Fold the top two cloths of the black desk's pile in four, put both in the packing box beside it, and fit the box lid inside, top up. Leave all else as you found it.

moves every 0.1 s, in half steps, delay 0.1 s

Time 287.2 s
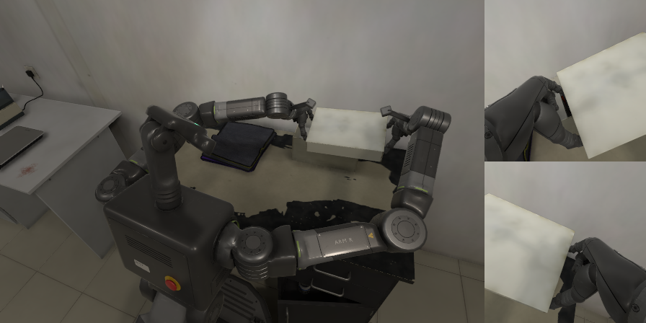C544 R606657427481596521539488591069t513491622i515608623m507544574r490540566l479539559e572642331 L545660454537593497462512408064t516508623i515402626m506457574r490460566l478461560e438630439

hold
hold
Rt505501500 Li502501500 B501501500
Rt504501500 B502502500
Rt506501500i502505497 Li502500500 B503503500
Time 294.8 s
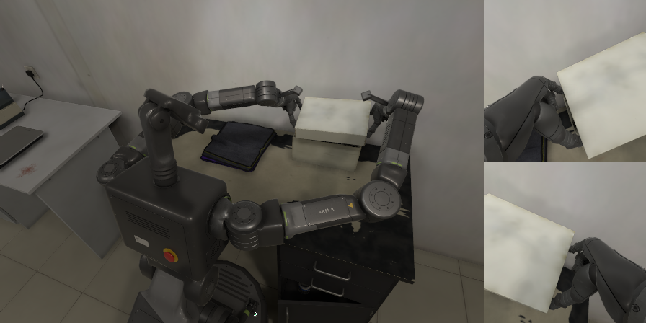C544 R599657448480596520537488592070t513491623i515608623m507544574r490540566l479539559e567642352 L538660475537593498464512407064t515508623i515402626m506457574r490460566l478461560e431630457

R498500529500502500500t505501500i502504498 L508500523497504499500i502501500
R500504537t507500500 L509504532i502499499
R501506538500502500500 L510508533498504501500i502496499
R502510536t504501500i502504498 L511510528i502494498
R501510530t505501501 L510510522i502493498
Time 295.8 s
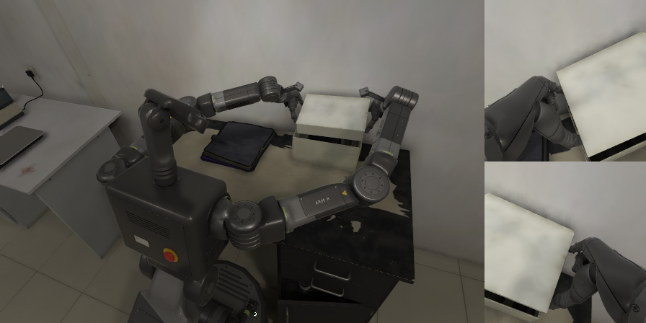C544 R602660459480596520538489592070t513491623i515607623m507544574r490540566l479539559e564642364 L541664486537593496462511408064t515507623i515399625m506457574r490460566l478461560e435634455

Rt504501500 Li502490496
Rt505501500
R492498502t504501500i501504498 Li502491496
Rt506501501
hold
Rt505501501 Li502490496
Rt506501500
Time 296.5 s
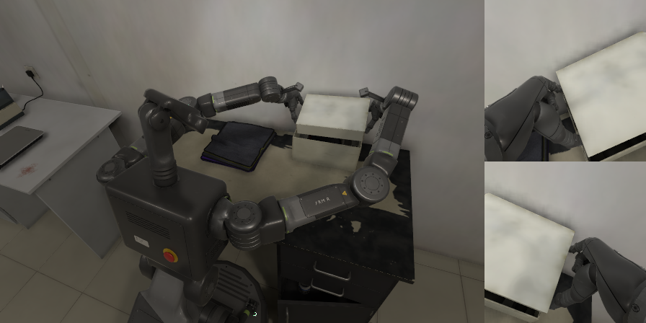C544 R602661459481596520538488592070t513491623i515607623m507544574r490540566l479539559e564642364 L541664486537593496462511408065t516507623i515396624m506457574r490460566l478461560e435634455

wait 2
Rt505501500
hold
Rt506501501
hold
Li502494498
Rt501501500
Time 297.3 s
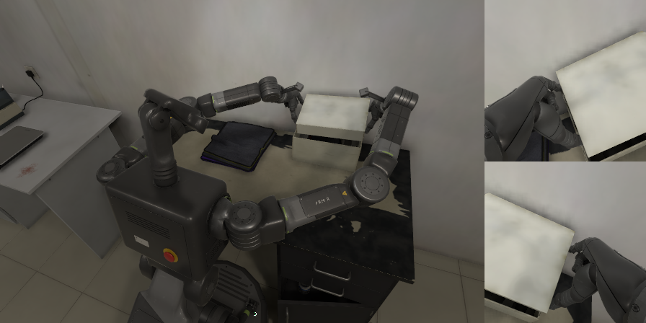C544 R602661459481596520538488592070t513491623i515607623m507544574r490540566l479539559e564642364 L541664486536593496462511408067t516507623i515393623m506457574r490460566l478461560e435634455

Rt505501500i502505498
Rt506501500 Li502495498
Ri502504498 Li502496499
hold
R492498502 Li502497499
R492504502498500501500 L501504497
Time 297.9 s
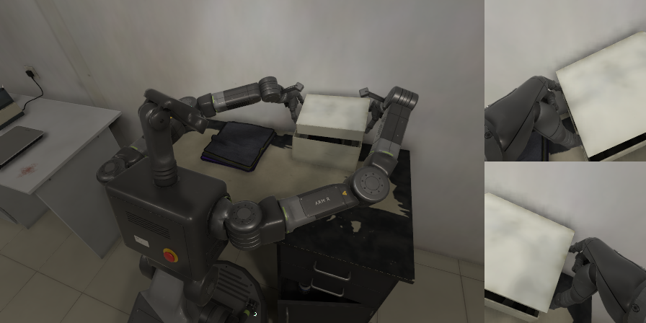C544 R602661459481596520538488592070t513491623i515608623m507544574r490540566l479539559e564642364 L541664486536593496462511408068t516507623i515392623m506457574r490460566l478461560e435634455

R492512502i502504498 L501512497499500498500i502497499
R490518503 L498522497i502497499
R489520504498500501500 L496524498497502499500
R485514506 L492518498i502498499
R481508506 L488508500
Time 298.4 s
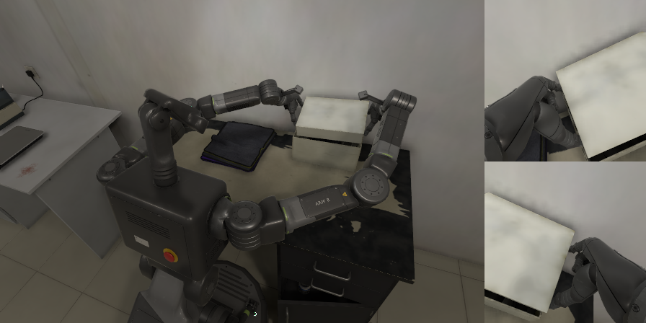C544 R602664459480596519538489592069t513491623i516608623m507544574r490540566l479539559e565644363 L541668486537593495462510408068t515508623i515393623m506457574r490460566l478461560e434636456

R479504507 L488502500
R482504505499500503500i501504498 L489498497501500502500
R489508504500500504500 L496498493502500503500
R494512501501500506500 L502496492503500505500
R497514499503498505500 L504498491503500505500
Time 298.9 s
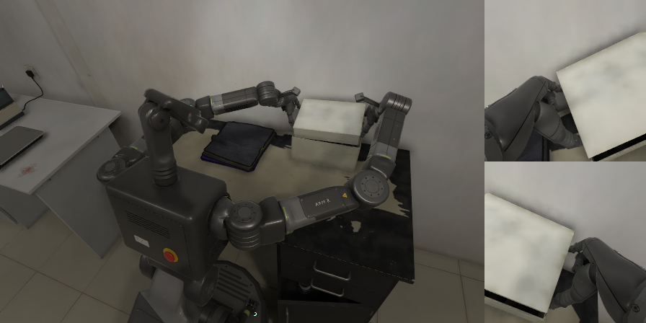C544 R599667460479596519539490592070t513491623i516608623m507544574r490540566l479539559e565645363 L538670487535593495462509408067t515508623i515395624m506457574r490460566l478461560e432637458

R496514498503498505500 L505498488
R495508496500500504500i501503498 L501500486501500502500
R494504494498500504500 L501502486498502501500
R495506499493500504500 L501506490493502504500
R495510503490500506500i501504498 L502510496489502504500
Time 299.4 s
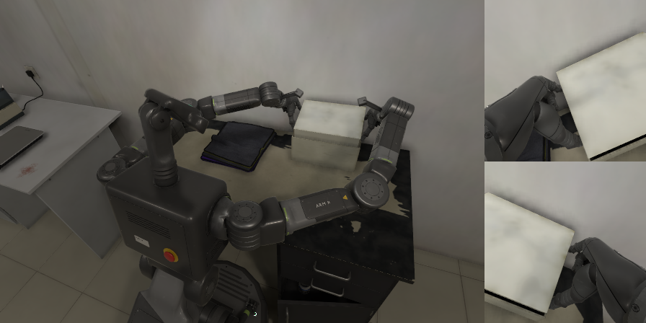C544 R600670459475595519538491592069t513491623i515607623m507544574r490540566l479539559e565647362 L539670486532595496462509408067t515508623i515395624m506457574r490460566l478461560e434637456

R496514509487500505500 L504514500487500505500
R494514510487500505500 L503514501488500502500
R494514510490500503500 L503516501490500503500
R494514506495500503500i501504498 L502516499494502501500
R496514505497500502500i501504498 L504516495
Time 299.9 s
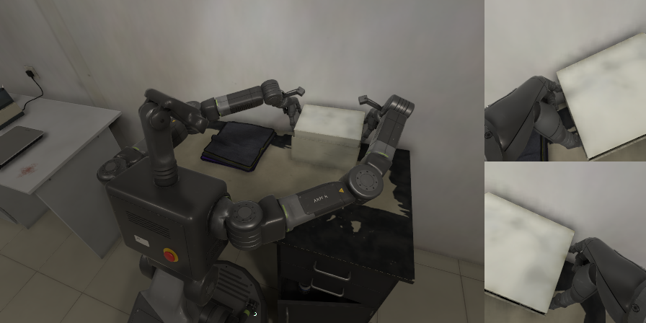C544 R600674460472595511539501592070t513491622i515607623m507544574r490540566l479539559e563646369 L539674487528595487462499407067t515508623i515395624m506457574r490460566l478461560e438638454

R495512503i501504498 L503512494
Ri501504498
Rt503501500i501504498
Rt505501501i501504498
Rt503501501i501504498
Rt506501501i501504498
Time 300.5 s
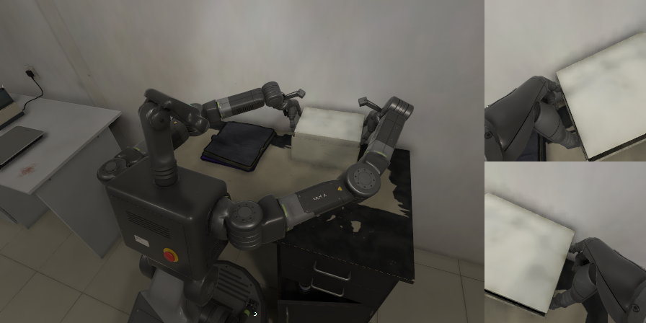C544 R601677460471595509539503592069t513491622i515607623m507544574r490540566l479539559e562646370 L540677487528595486462497408067t515508623i515395624m506457574r490460566l478461560e439640453

Rt506501500 Li502495499
hold
Rt505501500
Rt500501500i501504498
Rt504501500i501504498
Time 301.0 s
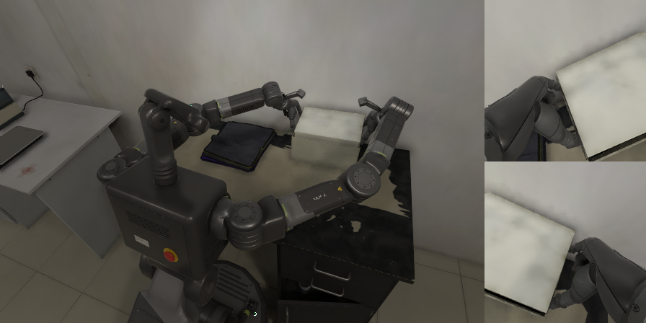C544 R601677460471595509539503592069t513491623i515608623m507544574r490540566l479539559e562646370 L540677487528595486462497408067t515507623i515392623m506457574r490460566l478461560e439640453

Rt506500500 Li501499500
Rt506500500
Rt505500500
Ri502504498 Li502500500
hold
Li502500500
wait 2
Li502500500
hold
Li502500500
Li502500500
L500496496i502502501
R496496500 L497496495i502504502e503494498
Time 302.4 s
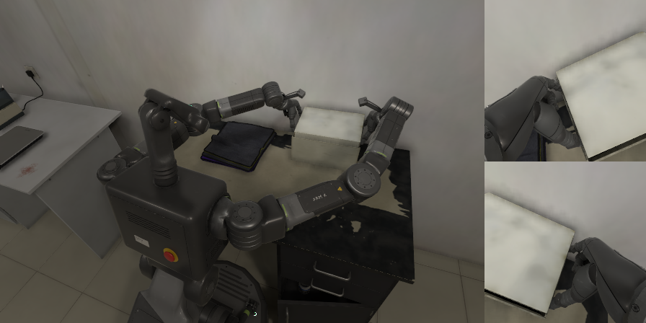C544 R601677460471595509539503592070t513491622i515608623m507544574r490540566l479539559e562646370 L540677487528595486462497408067t515508623i515394623m506457574r490460566l478461560e439640453

R500496500 L494496497i502505502
R505496497 L488494500i502506502
R508494493 L482494501i501506502
R509492488i499500500 L479492500t500501500i501505501
R507484484t498499501i499499500 L479486496t497503500i499499500
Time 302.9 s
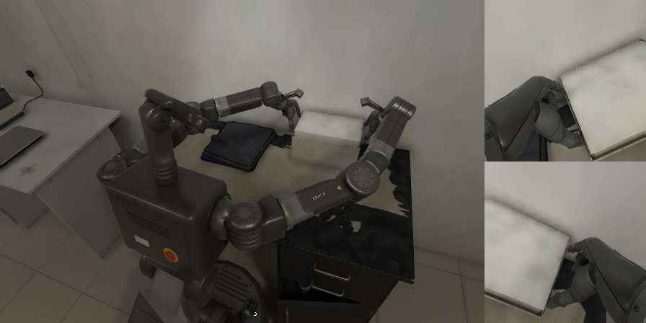C544 R603677459471595509538503592070t517491622i517608623m507544574r490540566l479539559e562646372 L538677487528595486461497408065t518508623i517401626m506457574r490460566l478461560e436639455

R501470477t498497501i499498501 L479470487t497503500i499494498
R494456469t497497500e509484472 L478458478i499493498
R491454468t501498500e510484469 L481456474t499501500
R490462474t500499500e506488478 L484462477
R492480486e502494492 L490480487
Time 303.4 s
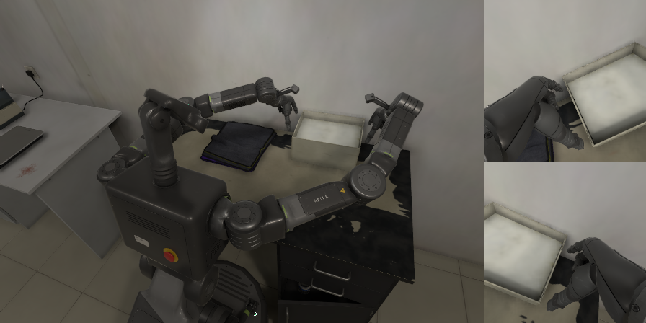C544 R603669454471595510539503592072t515488623i516605624m507544574r490540566l479539559e564643366 L534670483528595486461498408071t515512623i516395624m506457574r490460566l478461560e431636458

L494490497
hold
hold
hold
hold
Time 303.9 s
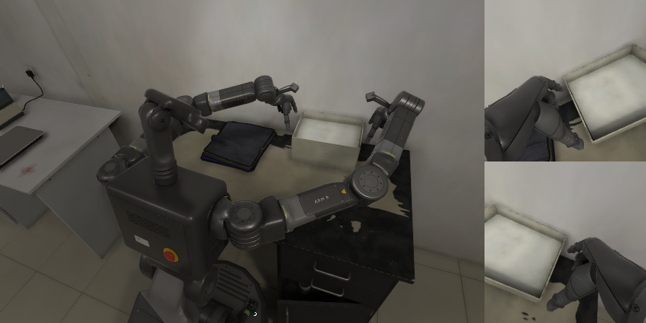C544 R602668453471595509539503592072t515488623i516605624m507544574r490540566l479539559e564642365 L533668482528595486461497408071t515512623i516395624m506457574r490460566l478461560e431635458

hold
R497496499
hold
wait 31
R485498506500500496500 L493494495
R470498520498500492500 L487490494
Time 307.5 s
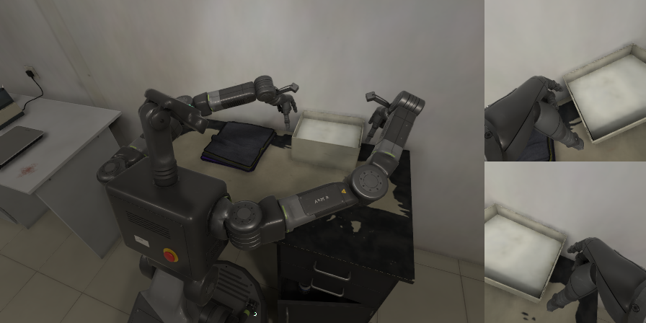C544 R603668453471595509539503592072t515488623i516605624m507544574r490540566l479539559e564642365 L533668482528595486461497408071t515512623i516395624m506457574r490460566l478461560e431634458

R446498538497500486500 L475482489e480482509
R427496553496498481500 L468476484e475476512
R412498564494498478500 L461470481
R408498569493498476500 L460470479
R406500570493498476500 L460470479
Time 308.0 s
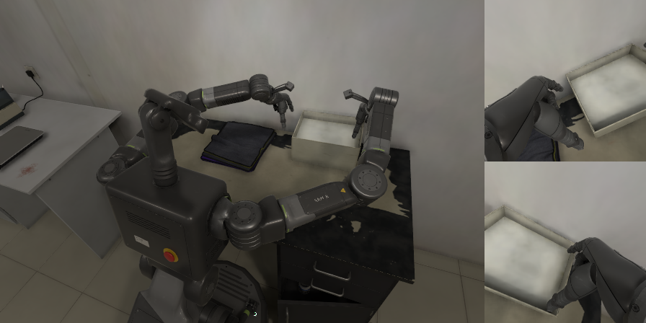C544 R590668462482598506538501592072t515488623i516605624m507544574r490540566l479539559e564643366 L528664480528595486461498408071t515512623i516395624m506457574r490460566l478461560e425631461

R410504565495498475500 L461470481
R427518553496498481500 L470474483
R447536537497500486500 L477482488
R473554518e494516513 L487492494
R488566507 L495494496
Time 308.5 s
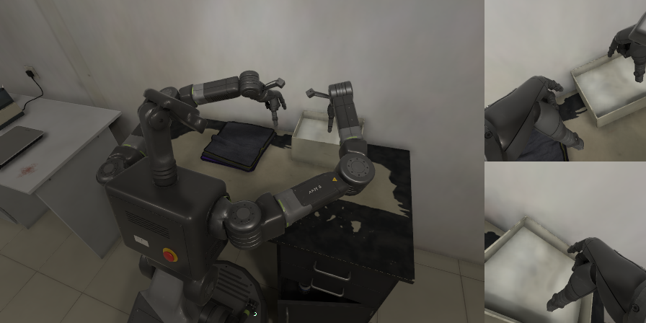C544 R572672476499600502537498593072t515488623i516605624m507544574r490540566l479539559e560643376 L520659476528595486461498408071t515512623i516395624m506457574r490460566l478461560e418628464

R497562499
R499554498
R499538498
R497524499
R496512498
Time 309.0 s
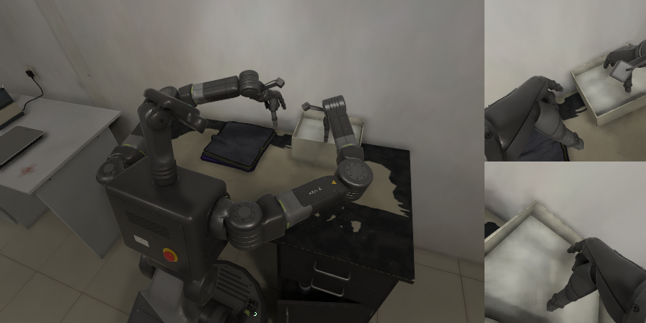C544 R571686477500600501537499593072t515488623i516605624m507544574r490540566l479539559e560648375 L520658475528595486461498408071t515512623i516395624m506457574r490460566l478461560e418627464

R496508498
hold
hold
hold
L497498499
Ri500501500
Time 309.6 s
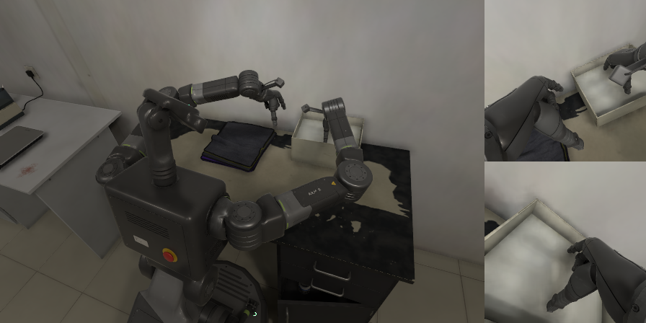C544 R571688477500600501537499593073t515487623i515605624m507544574r490540566l479539559e560649375 L520658475528595486461497408071t515512623i516395624m506457574r490460566l478461560e418627464

hold
R499500498
R499486498
R499464498
R498430497t501501500
R498406488e500458500
R499402470t500499500i500501500e506456483
